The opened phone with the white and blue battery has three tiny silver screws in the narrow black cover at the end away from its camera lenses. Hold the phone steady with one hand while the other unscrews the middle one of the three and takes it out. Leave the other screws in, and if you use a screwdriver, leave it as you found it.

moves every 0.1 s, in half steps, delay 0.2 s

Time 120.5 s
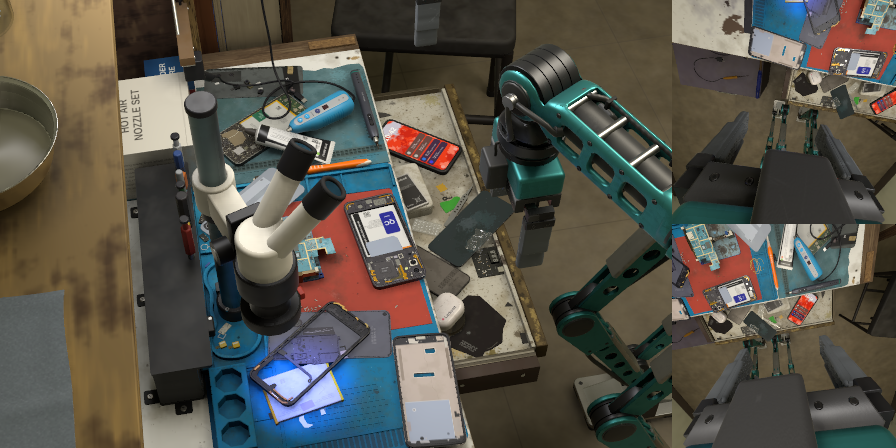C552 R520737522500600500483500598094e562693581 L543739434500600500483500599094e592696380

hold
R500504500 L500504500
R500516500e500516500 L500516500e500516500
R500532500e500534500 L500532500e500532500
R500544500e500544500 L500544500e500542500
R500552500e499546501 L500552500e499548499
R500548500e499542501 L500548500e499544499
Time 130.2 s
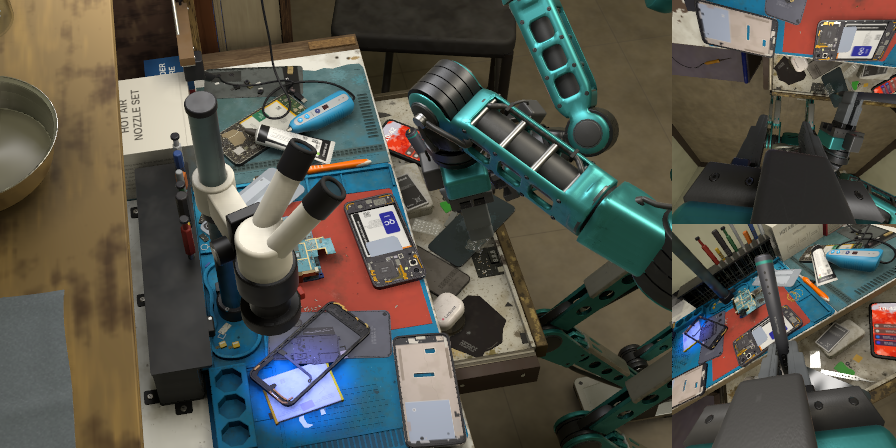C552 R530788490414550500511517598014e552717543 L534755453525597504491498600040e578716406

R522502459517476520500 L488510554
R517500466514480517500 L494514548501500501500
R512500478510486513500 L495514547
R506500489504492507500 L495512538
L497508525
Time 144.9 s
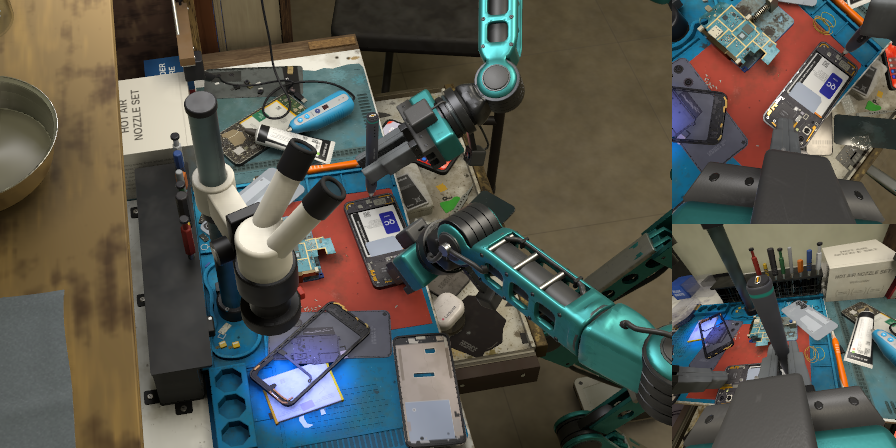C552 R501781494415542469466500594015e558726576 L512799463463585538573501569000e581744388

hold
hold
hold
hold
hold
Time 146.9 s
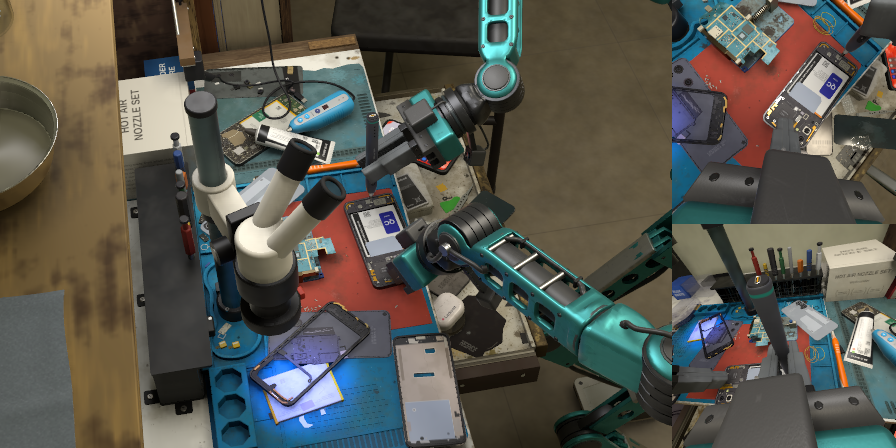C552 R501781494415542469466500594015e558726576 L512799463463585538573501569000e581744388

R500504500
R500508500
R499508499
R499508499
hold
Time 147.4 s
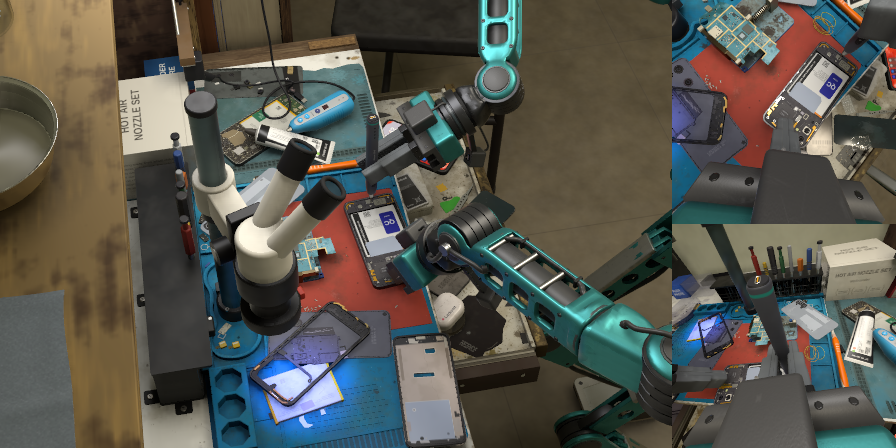C552 R501782494415542469466500594015e557726576 L512799463463585538573501569000e581744388

R500502500
hold
hold
hold
hold
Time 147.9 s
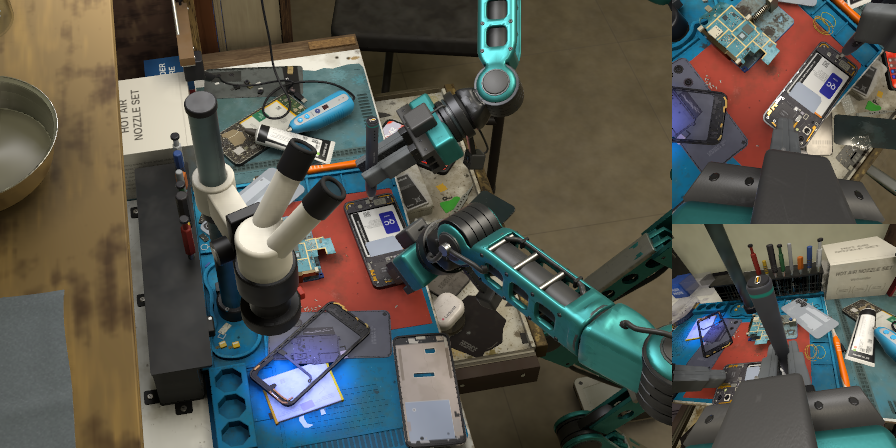C552 R501782494415542469466500594015e557727576 L512799463463585538573501569000e581744388

R500504500
hold
R500504500
R500506500
R500508500
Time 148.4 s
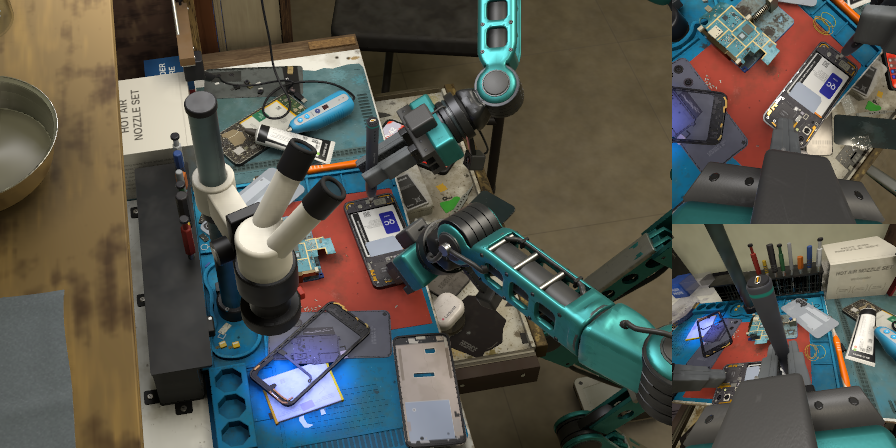C552 R501783494414542469466500594015e557727576 L512799463463585538573501569000e581744388

R500508500
hold
R501510501500500497500
hold
R500510500
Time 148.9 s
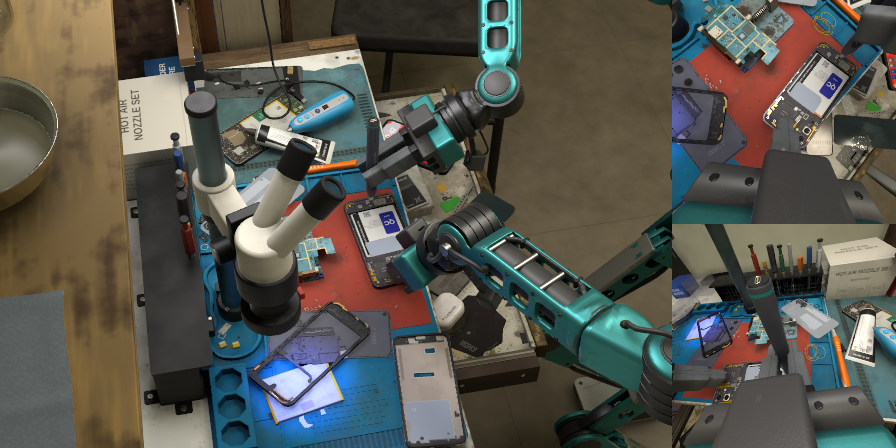C552 R501783494414541469466499594015e557727576 L512799463463585538573501569000e581744388

hold
hold
hold
hold
hold
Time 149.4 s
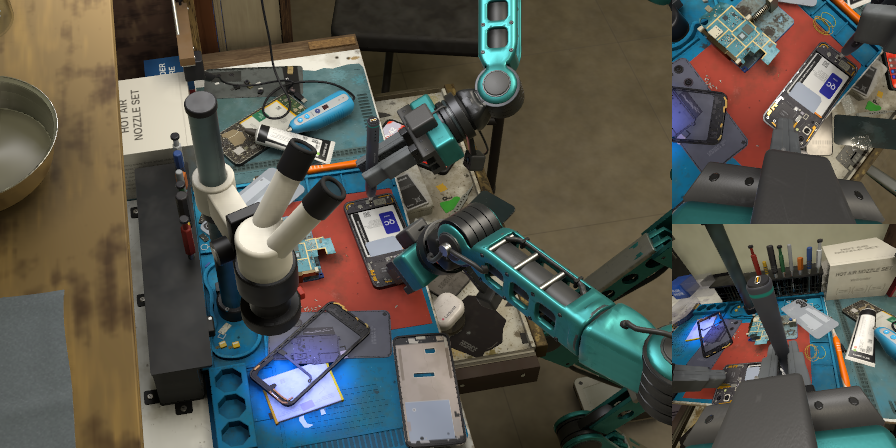C552 R501783494414541469466500594015e557727576 L512799463463585538573501569000e581744388

hold
hold
hold
R500510500
hold
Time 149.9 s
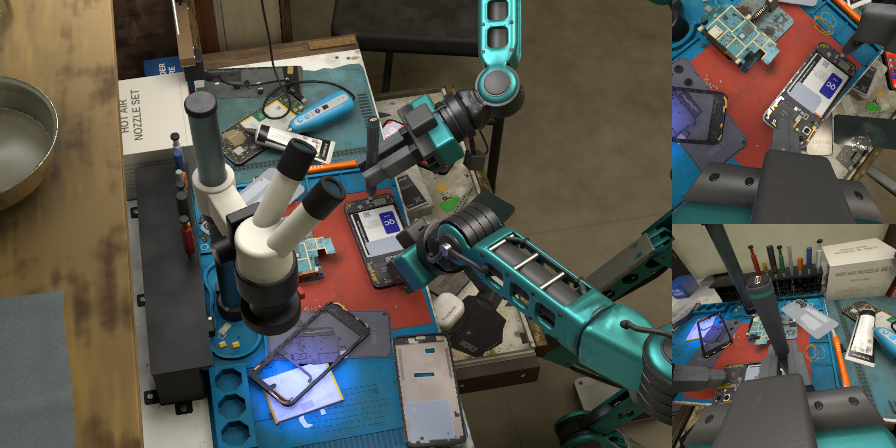C552 R501782494414541469466499594015e557727576 L512799463463585538573501569000e581744388

hold
R500510500
hold
hold
hold
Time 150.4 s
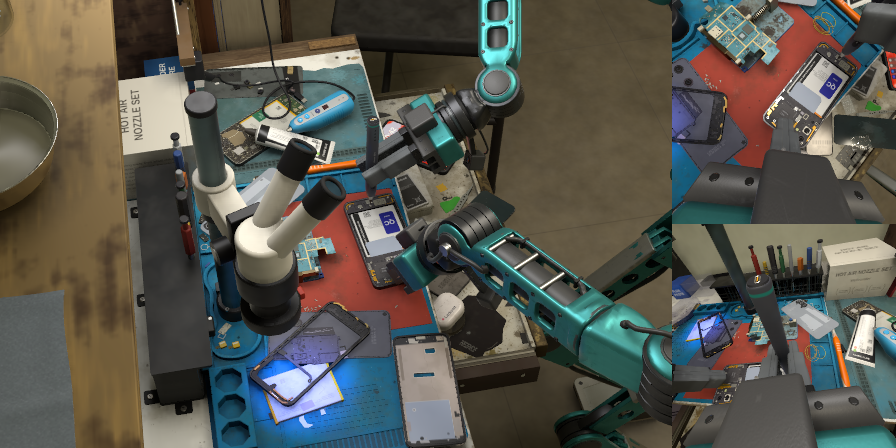C552 R501782494414541469466500594015e557727576 L512799463463585538573501569000e581744388

hold
hold
hold
hold
hold
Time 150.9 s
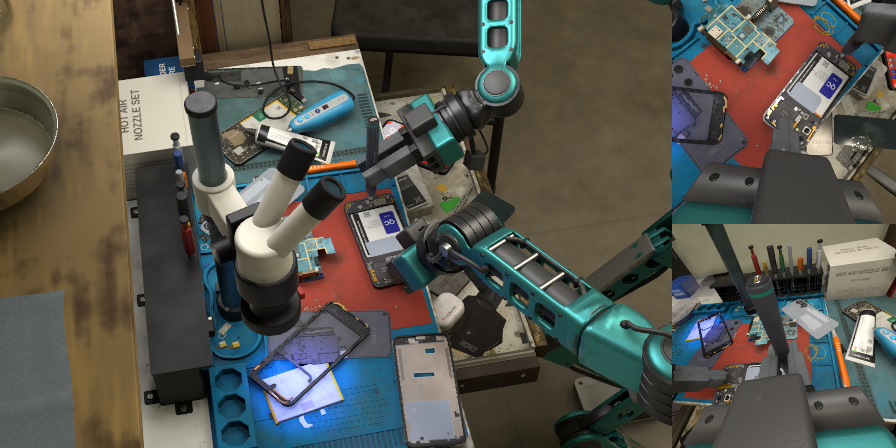C552 R501782494414541469466500594015e557727576 L512799463463585538573501569000e581744388

hold
hold
hold
hold
hold
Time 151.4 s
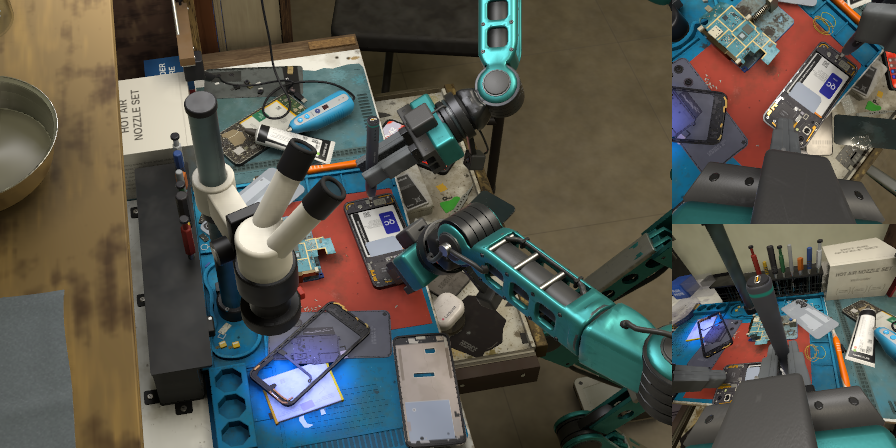C552 R501782494414541469466500594015e557727576 L512799463463585538573501569000e581744388

hold
hold
hold
R500504500
R499500499
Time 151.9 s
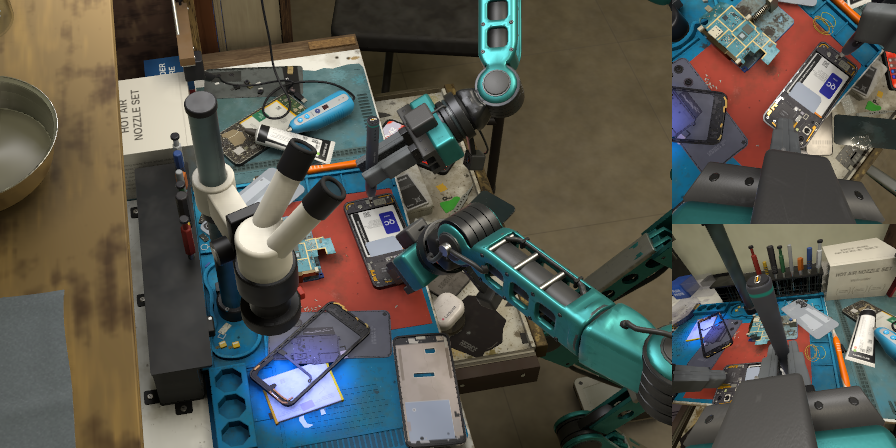C552 R501782494414541469466500594015e557727576 L512799463463585538573501569000e581744388

R499496499
R500490500 L500504500
R501478501 L500494500
R506468503 L500480500
R530466513 L503460500500502497500
